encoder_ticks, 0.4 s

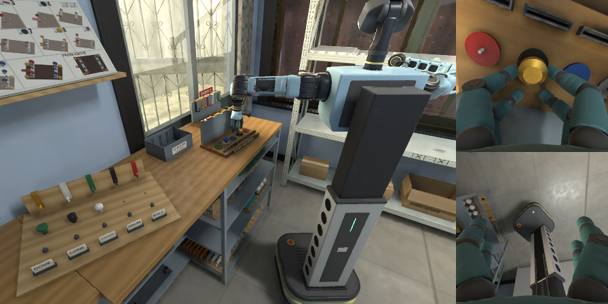R joints 121 84 -110 132 -80 96 1, 347 -300 271, 0 0 -100, -68 -73 0, 112, tips 19 -66 131, 19 66 131, -19 66 131, -19 -66 131. L joints 79 70 -105 76 -87 65 164, 463 488 56, 0 0 -100, -93 37 0, 31, tips 18 24 131, 19 -23 131, -19 -19 130, -19 18 130. Torso joints 827. Base. Camera -832 570 676, 85 -2 -52, -2 -100 0
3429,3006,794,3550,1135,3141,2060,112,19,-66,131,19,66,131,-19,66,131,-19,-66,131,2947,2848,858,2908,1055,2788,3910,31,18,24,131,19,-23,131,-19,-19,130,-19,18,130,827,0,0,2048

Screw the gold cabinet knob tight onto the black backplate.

3427,3006,793,3550,1133,3139,2059,112,19,-66,131,19,66,131,-19,66,131,-19,-66,131,2953,2829,849,2893,1060,2787,3633,14,18,5,125,19,3,120,-19,0,122,-19,-2,122,828,0,0,2048
